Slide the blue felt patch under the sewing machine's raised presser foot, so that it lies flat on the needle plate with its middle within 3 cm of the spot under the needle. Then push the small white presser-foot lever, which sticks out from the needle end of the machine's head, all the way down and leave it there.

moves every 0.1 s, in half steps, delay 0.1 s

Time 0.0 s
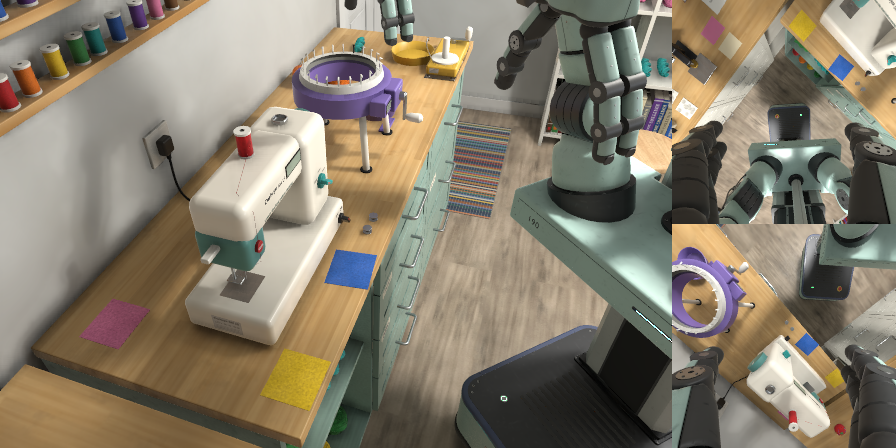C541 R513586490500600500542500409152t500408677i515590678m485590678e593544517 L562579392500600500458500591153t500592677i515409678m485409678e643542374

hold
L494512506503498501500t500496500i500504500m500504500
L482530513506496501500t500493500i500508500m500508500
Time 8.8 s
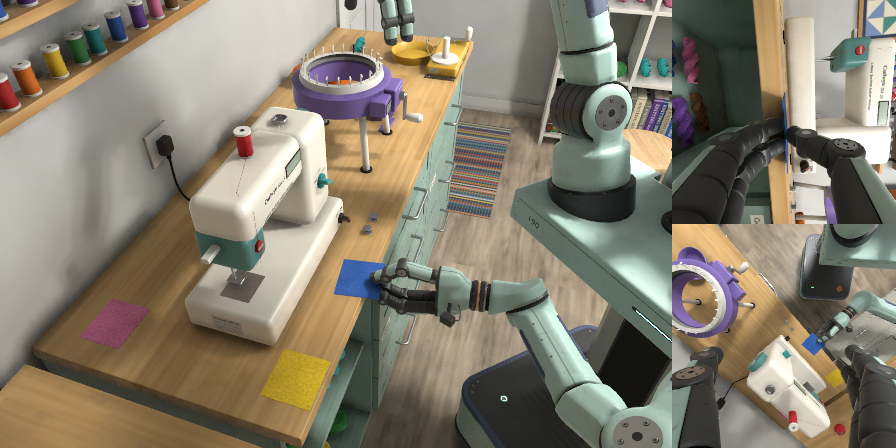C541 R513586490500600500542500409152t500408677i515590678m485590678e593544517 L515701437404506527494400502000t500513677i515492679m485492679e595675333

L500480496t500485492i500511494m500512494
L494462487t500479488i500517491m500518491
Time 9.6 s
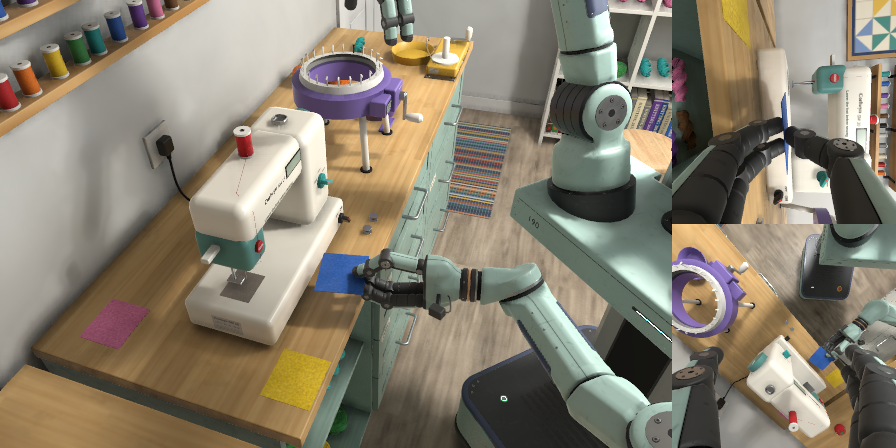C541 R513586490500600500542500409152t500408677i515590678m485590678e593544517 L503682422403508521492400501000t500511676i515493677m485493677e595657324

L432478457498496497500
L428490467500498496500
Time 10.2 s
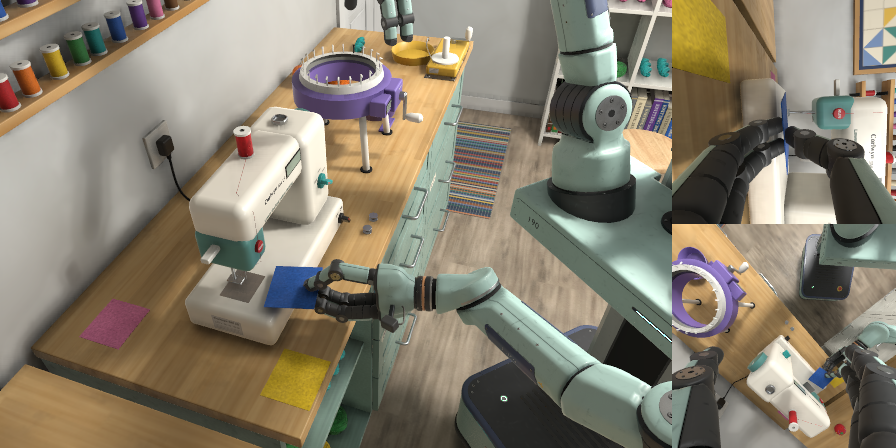C541 R513586490500600500542500409152t500408677i515590678m485590678e593544517 L483679413403512520488401502000t500511676i515493677m485493677e593647324

L477512505
L480510505
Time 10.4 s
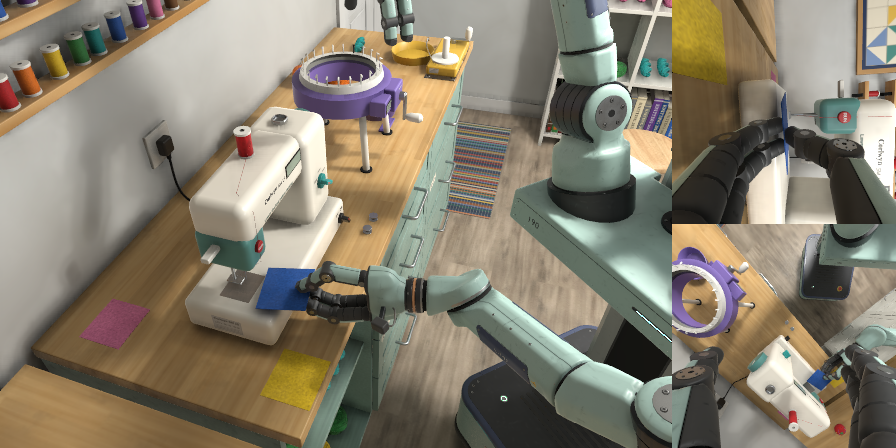C541 R513586490500600500542500409152t500408677i515590678m485590678e593544517 L480680413403512520488401502000t500511676i515493677m485493677e592647326

L489510505
L495510503
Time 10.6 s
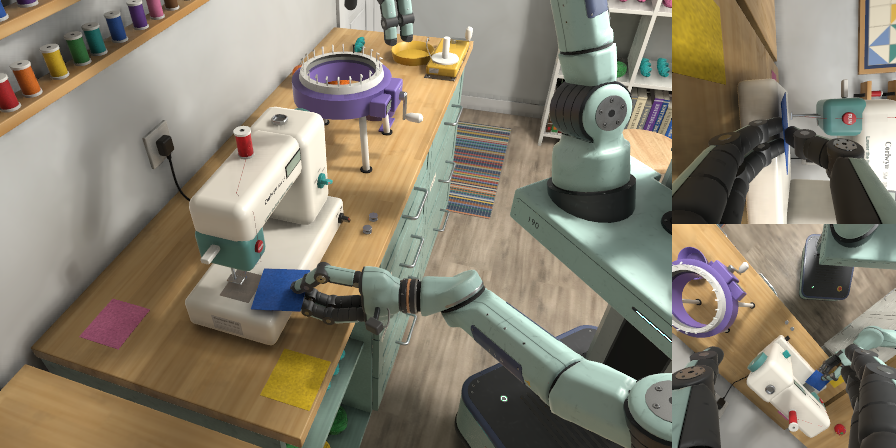C541 R513586490500600500542500409152t500408677i515590678m485590678e593544517 L478682414403512520488401502000t500511676i515493677m485493677e591648328

hold
L500502500
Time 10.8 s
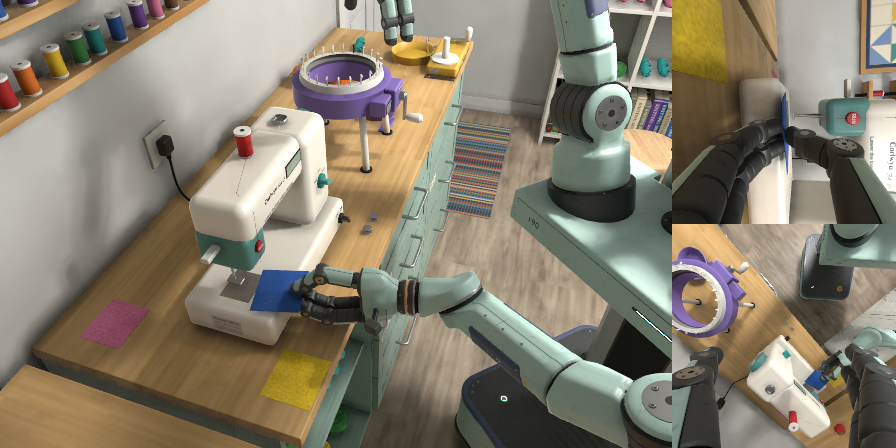C541 R513586490500600500542500409152t500408677i515590678m485590678e593544517 L478682414403512520488401502000t500511676i515493677m485493677e591649328

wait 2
Lt500490496i500508497m500508497
L500502500t500501500i500501500m500501500e498492501
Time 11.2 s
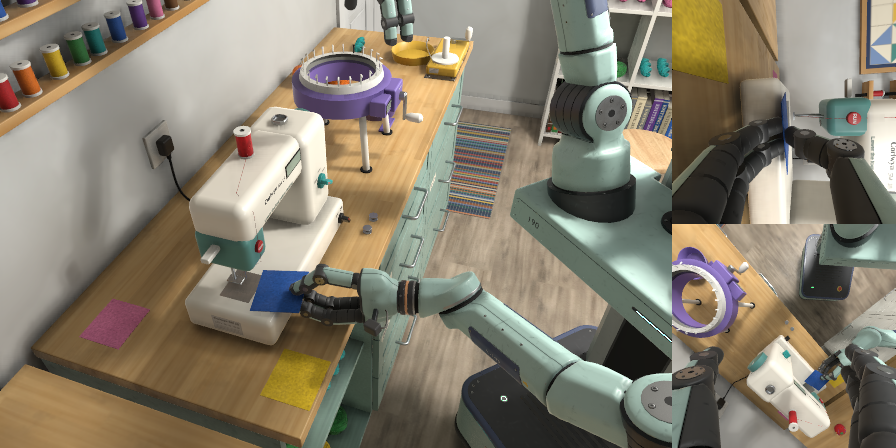C541 R513586490500600500542500409152t500408677i515590678m485590678e593544517 L478683414403512520488401502000t500511676i515493677m485493678e591649328

Li500499500m500499500e498492501
L500502500
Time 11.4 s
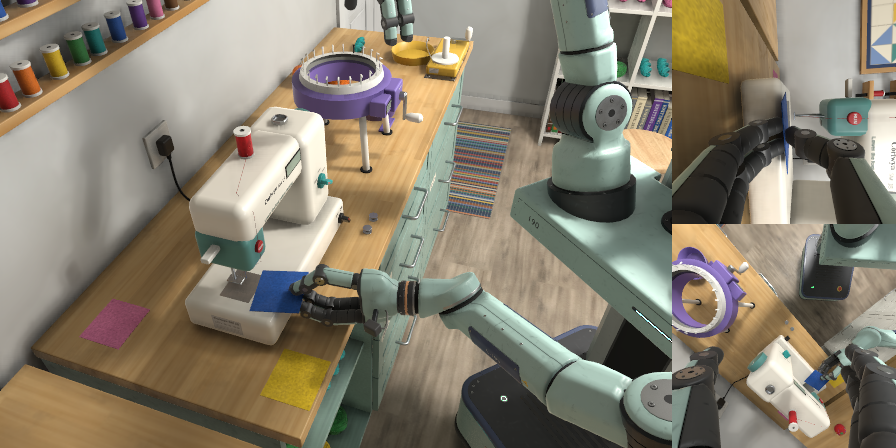C541 R513586490500600500542500409152t500408677i515590678m485590678e593544517 L478683414403512520488401502000t500512676i515492678m485492678e590648328

Lt500500499i500499499m500499499
L500502500i500499499m500499499
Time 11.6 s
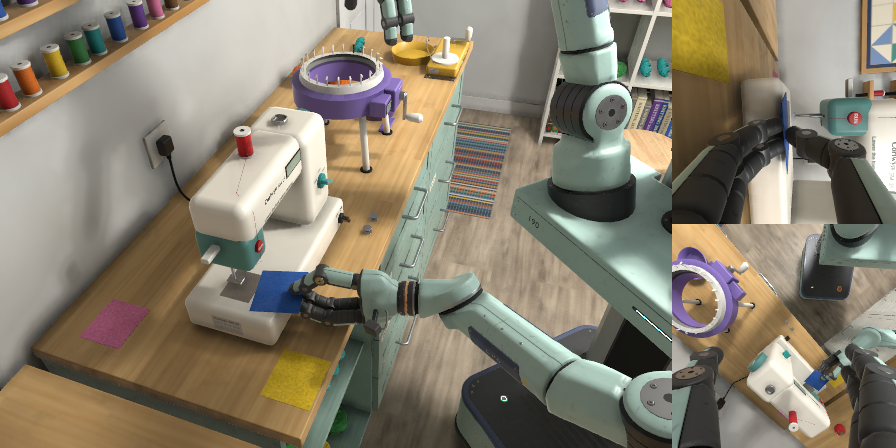C541 R513586490500600500542500409152t500408677i515590678m485590678e593544517 L478683414403512520488401502000t500513676i515491678m485491678e590648328

Lt500505500i500495500m500495500
L500500500499500498500t500510500i500490500m500489500
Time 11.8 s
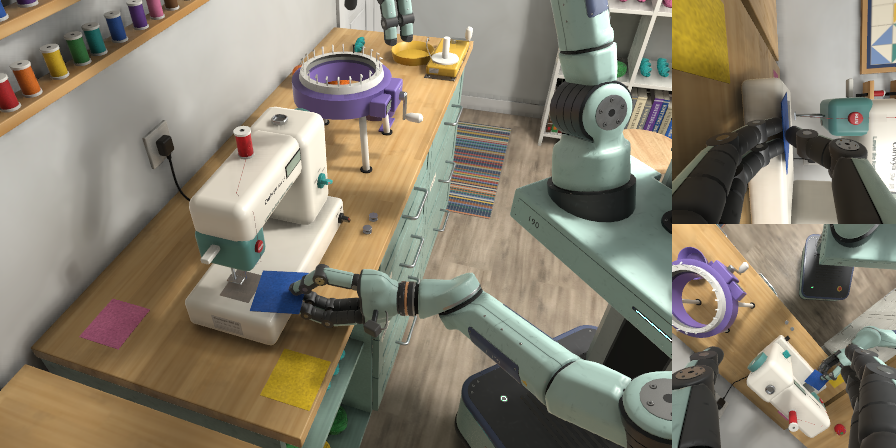C541 R513586490500600500542500409152t500408677i515590678m485590678e593544517 L478683414403512520488401502000t500513676i515490677m485490677e590648328

L506498499496496486500t500513501i500487501m500487501
L513496499495490473500t500512501i500487501m500487501
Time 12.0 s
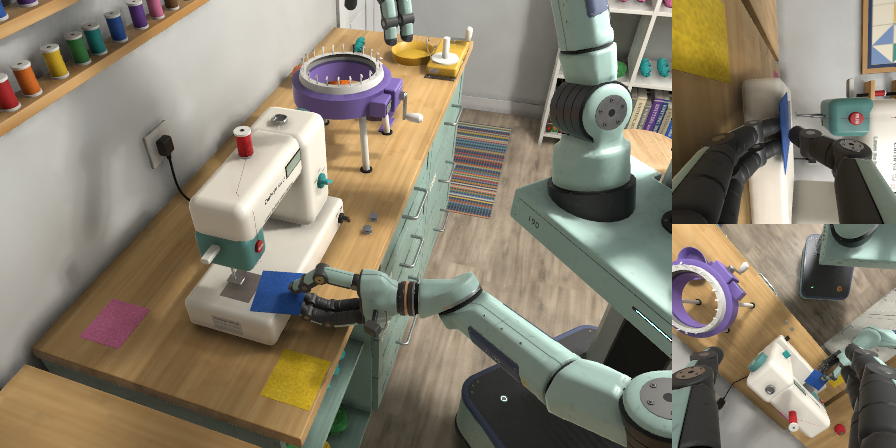C541 R513586490500600500542500409152t500408677i515590678m485590678e593544517 L478684414403516518484401503017t500522676i515482677m485482678e590646329

L523494500493490466500t500511500i500488500m500488500
L531498497493490466500t500509500i500489500m500489500
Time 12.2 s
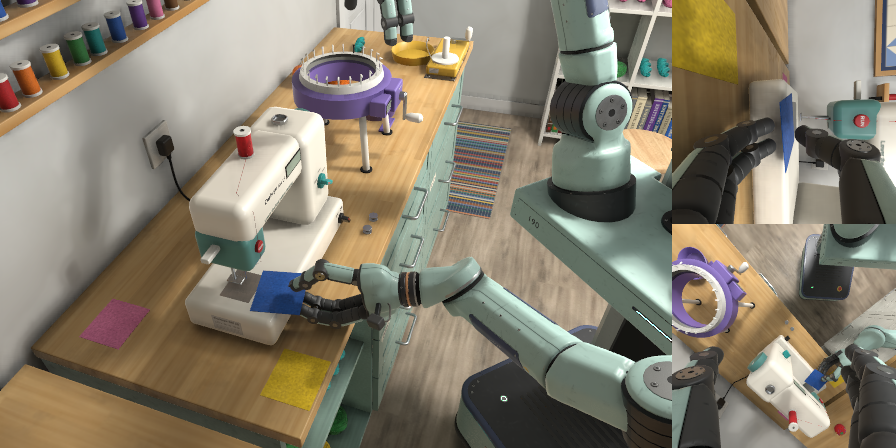C541 R513586490500600500542500409152t500408677i515590678m485590678e593544517 L480683414404525515475403504028t500527677i515477678m485477678e589642329

L534500493493492466500t500505500m500493500
L532502495493496466500
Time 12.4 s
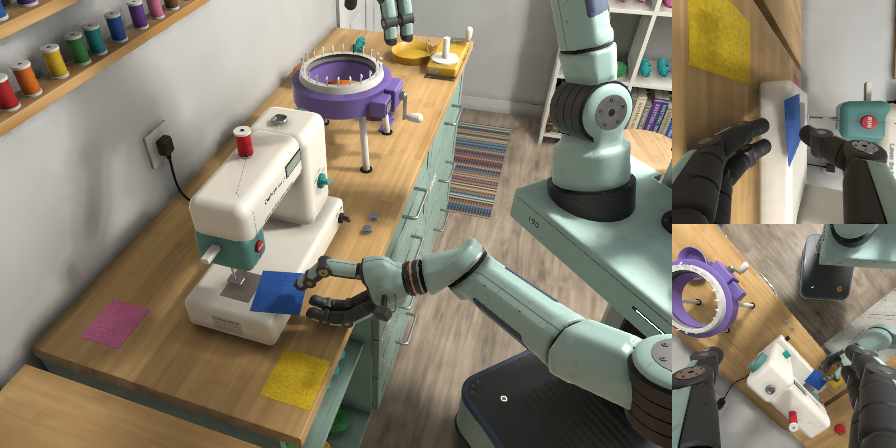C541 R513586490500600500542500409152t500408677i515590678m485590678e593544517 L484684413409539511461408505042t500533677i515469678m485469678e588629331

L527504495492500465500
L523510495494502464500
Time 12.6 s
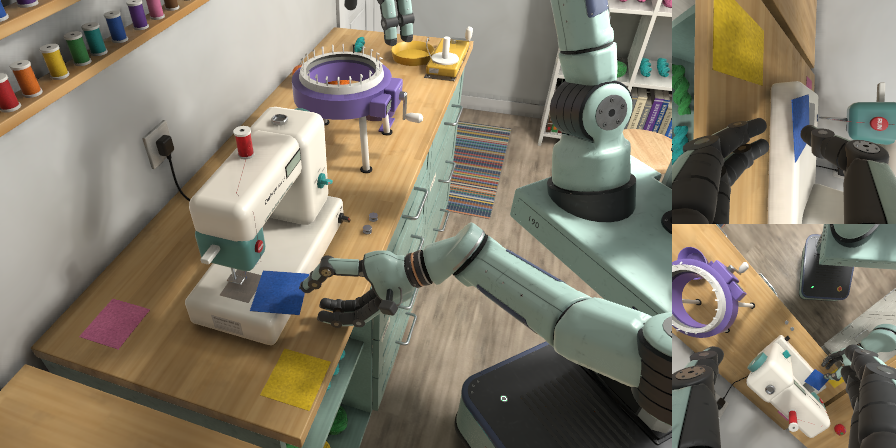C541 R513586490500600500542500409152t500408677i515590678m485590678e593544517 L487684413413548510453412507043t500533677i515468678m485468678e588625332

L516514495494502464500
L508514498495504468500
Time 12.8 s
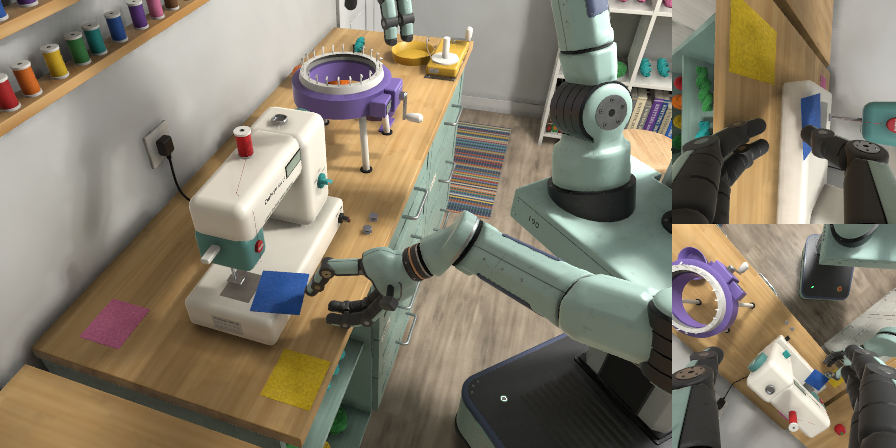C541 R513586490500600500542500409152t500408677i515590678m485590678e593544517 L490686412422561509439421510043t500533677i515468678m485468678e589613335

L490504504495504480500
L478498506
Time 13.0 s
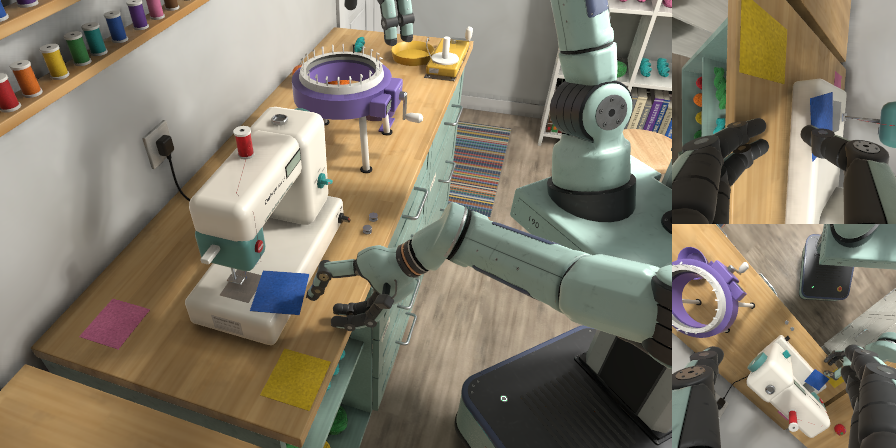C541 R513586490500600500542500409152t500408677i515590678m485590678e593544517 L490687412426567509434426512043t500533677i515468678m485468678e588610336

L471496506501500497500
L469496507
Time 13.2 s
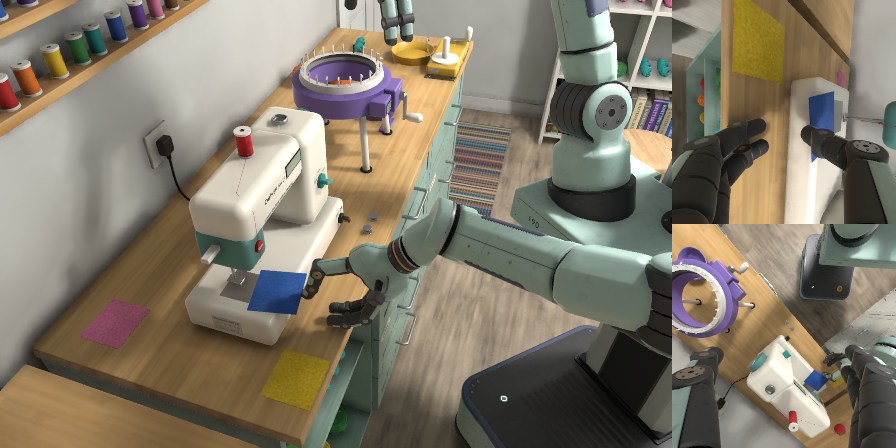C541 R513586490500600500542500409152t500408677i515590678m485590678e593544517 L487687413427568509433427513043t500533677i515468678m485468678e587608339

L469496507
L469498507e488514515
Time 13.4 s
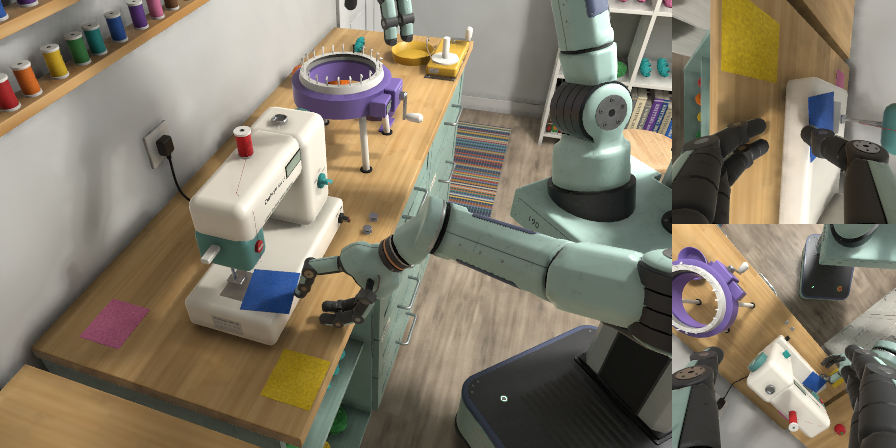C541 R513586490500600500542500409152t500408677i515590678m485590678e593544517 L484687414428569509433427512043t500533677i515468678m485468678e586609341

L473500505
L477500505
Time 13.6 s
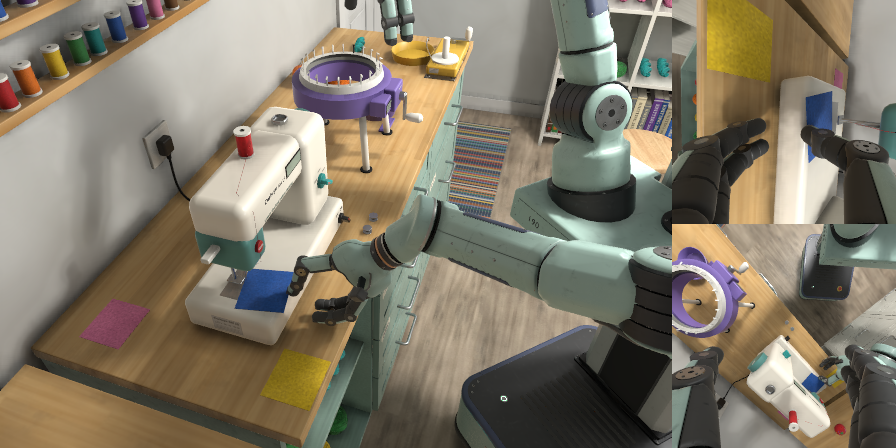C541 R513586490500600500542500409152t500408677i515590678m485590678e593544517 L480686414428569509433427512043t500533677i515468678m485468678e585610343

L485500502
Lt500502500
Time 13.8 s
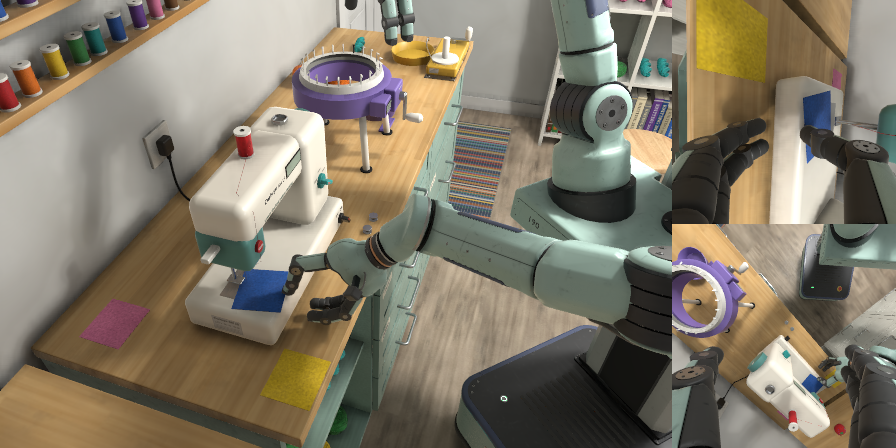C541 R513586490500600500542500409152t500408677i515590678m485590678e593544517 L478686415428568509433427512043t500533676i515468678m485468678e584611344

Lt500501500
hold
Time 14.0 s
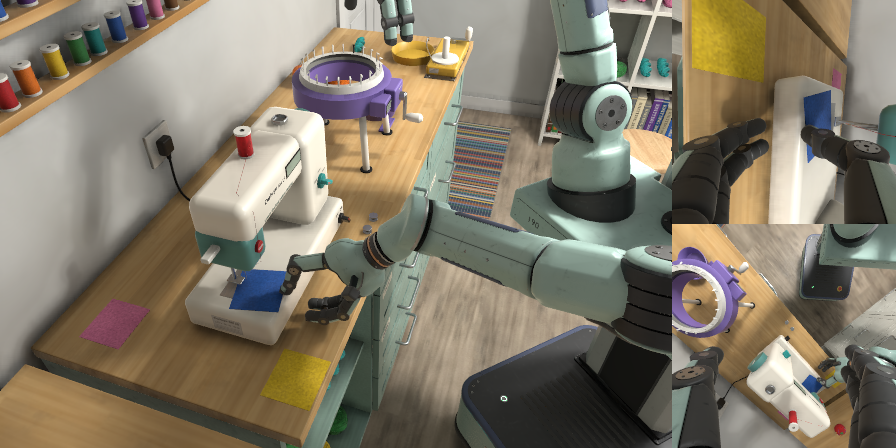C541 R513586490500600500542500409152t500408677i515590678m485590678e593544517 L478686415427568509433427512044t500534676i515468678m485468678e584611344

L498502501
L489502505
L478502506
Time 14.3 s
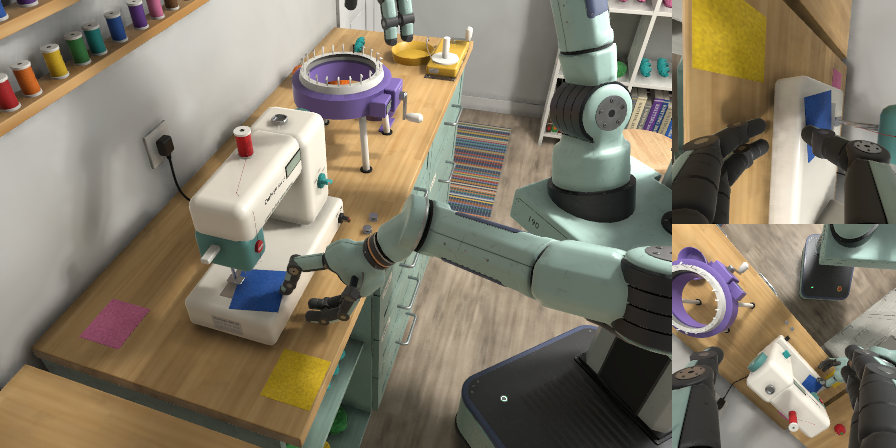C541 R513586490500600500542500409152t500408677i515590678m485590678e593544517 L478686415427568509433427512044t500534676i515468678m485468678e584611344

L476502507
L480502505
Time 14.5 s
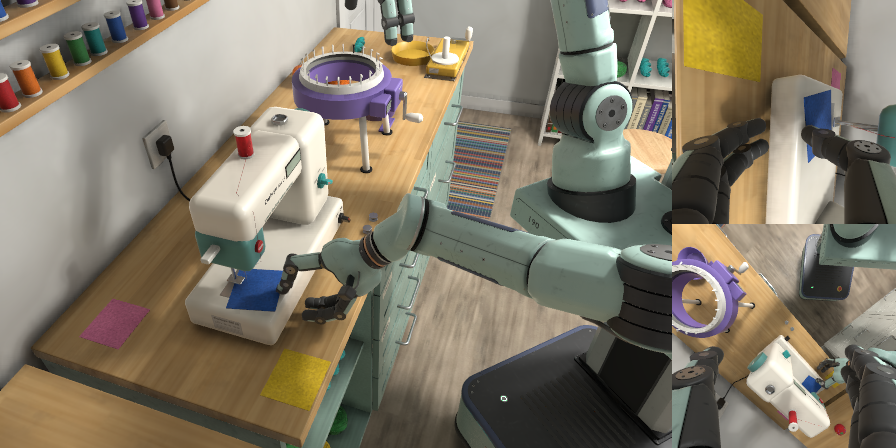C541 R513586490500600500542500409152t500408677i515590678m485590678e593544517 L475686416427568509433427512044t500534676i515468678m485468678e582612347

L488502503
Lt500500501
